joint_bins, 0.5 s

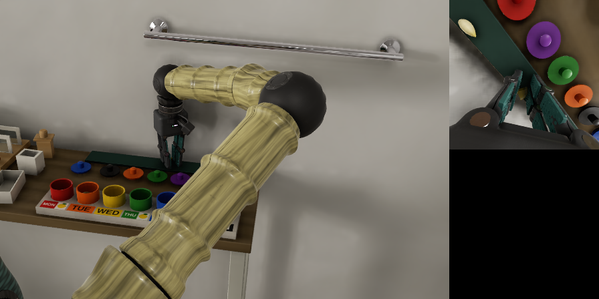R joints 121 32 54 90 -65 -71 9, 832 -168 28, 4 0 -100, -60 80 -2, 20. Torso joints 418. Camera -300 -463 714, 87 11 -49, 16 -99 5

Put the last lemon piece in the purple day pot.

147 151 128 160 125 119 129 43 127
